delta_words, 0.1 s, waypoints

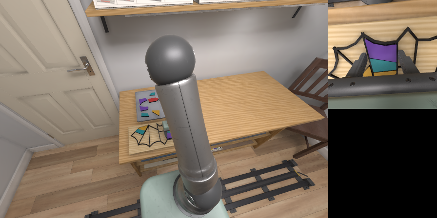R 48 685 372, -1 100 -3, -98 -1 -21, 65. Base. Head -14 50. Camera 726, 0 77 64, 100 0 0

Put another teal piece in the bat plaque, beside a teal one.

R right 3 up 13 away 18 ccw 8 close 32 B500500500 E496500
